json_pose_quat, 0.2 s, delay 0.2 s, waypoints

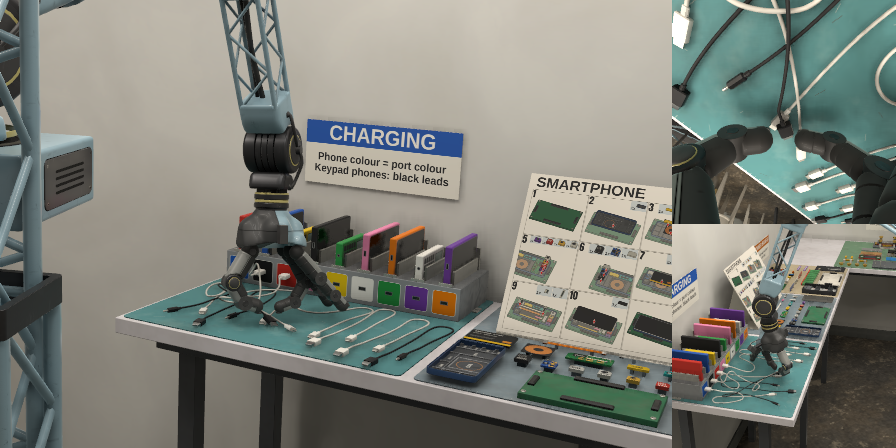R 593 -270 23, -15 -4 -99, 51 -86 -4, 21, tips 0 -23 157, 30 125 157, 0 21 160, -30 125 157. Camera -938 -542 495, 97 10 -20, 12 -99 5
{"arm": {"position": [0.593, -0.270, 0.023], "rotation": [0.002, -0.962, -0.263, 0.077], "gripper": 0.021, "thumb": [0.000, -0.023, 0.157], "index": [0.030, 0.125, 0.157], "middle": [0.000, 0.021, 0.160], "ring": [-0.030, 0.125, 0.157]}}

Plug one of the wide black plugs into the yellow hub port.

{"arm": {"position": [0.592, -0.272, 0.022], "rotation": [0.019, -0.941, -0.336, 0.041], "thumb": [0.000, -0.024, 0.158], "index": [0.030, 0.125, 0.156], "middle": [0.000, 0.021, 0.161], "ring": [-0.030, 0.126, 0.156]}}
